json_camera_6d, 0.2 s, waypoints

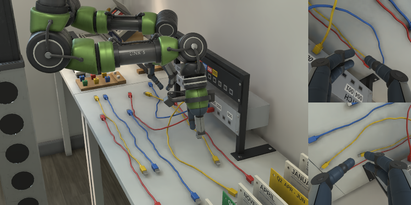R 120 73 1165, 10 73 68, -11 -67 73, 18, tips 0 -18 146, 12 17 147, -12 17 147. L 38 -62 1519, 25 88 40, -84 -1 55, 18, tips 0 18 146, 12 -17 147, -12 -17 146. Base. Camera 1527, -3 -90 -43
{"right": {"position": [0.120, 0.073, 1.165], "rotation": [-0.989, 0.147, -0.017, -0.112, -0.672, 0.732], "gripper": 0.018, "thumb": [0.000, -0.018, 0.146], "index": [0.012, 0.017, 0.147], "middle": [-0.012, 0.017, 0.147]}, "left": {"position": [0.038, -0.062, 1.519], "rotation": [-0.487, 0.473, -0.734, -0.836, -0.011, 0.548], "gripper": 0.018, "thumb": [0.000, 0.018, 0.146], "index": [0.012, -0.017, 0.147], "middle": [-0.012, -0.017, 0.146]}, "base": [0.000, 0.000, 0.000]}

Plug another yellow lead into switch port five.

{"right": {"position": [0.120, 0.073, 1.165], "rotation": [-0.989, 0.147, -0.017, -0.113, -0.672, 0.732], "gripper": 0.018, "thumb": [0.000, -0.018, 0.146], "index": [0.012, 0.017, 0.147], "middle": [-0.012, 0.018, 0.147]}, "left": {"position": [0.030, -0.069, 1.545], "rotation": [-0.328, 0.493, -0.806, -0.909, 0.068, 0.411], "gripper": 0.018, "thumb": [0.000, 0.018, 0.146], "index": [0.012, -0.017, 0.147], "middle": [-0.012, -0.018, 0.147]}, "base": [0.000, 0.000, 0.000]}
